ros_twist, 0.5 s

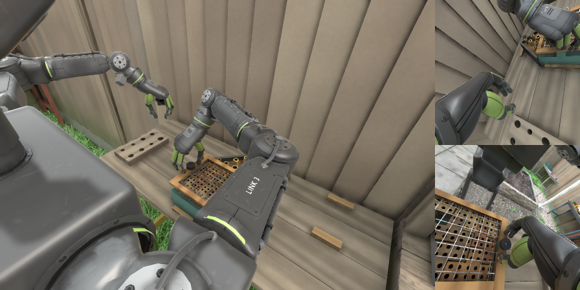R 393 100 121, -1 0 -100, -96 29 1, 46, tips 16 16 124, 24 77 125, 6 78 125, -10 40 66, -22 39 59. L 473 327 194, 0 -1 -100, -72 70 0, 25, tips 15 -27 124, 23 -67 125, 6 -67 125, -10 -40 66, -22 -39 60. Base. Camera 38 -282 593, 63 48 -60, 61 -79 1

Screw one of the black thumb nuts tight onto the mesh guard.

right_twist: {linear: {x: 0.001, y: -0.001, z: 0.002}, angular: {x: 0.00, y: -0.01, z: 0.32}}
right_gripper: {position: 0.046}
right_thumb: {thumb_x: 0.000, thumb_y: 0.000, thumb_z: 0.000}
right_index: {index_x: 0.000, index_y: 0.000, index_z: 0.000}
right_middle: {middle_x: 0.000, middle_y: 0.000, middle_z: 0.000}
right_ring: {ring_x: 0.000, ring_y: 0.000, ring_z: 0.000}
right_little: {little_x: 0.000, little_y: 0.000, little_z: 0.000}
left_twist: {linear: {x: 0.000, y: -0.001, z: 0.000}, angular: {x: 0.00, y: 0.00, z: 0.00}}
left_gripper: {position: 0.025}
left_thumb: {thumb_x: 0.000, thumb_y: 0.000, thumb_z: 0.000}
left_index: {index_x: 0.000, index_y: 0.000, index_z: 0.000}
left_middle: {middle_x: 0.000, middle_y: 0.000, middle_z: 0.000}
left_ring: {ring_x: 0.000, ring_y: 0.000, ring_z: 0.000}
left_little: {little_x: 0.000, little_y: 0.000, little_z: 0.000}
cmd_vel: {linear: {x: 0.000, y: 0.000}, angular: {z: 0.000}}
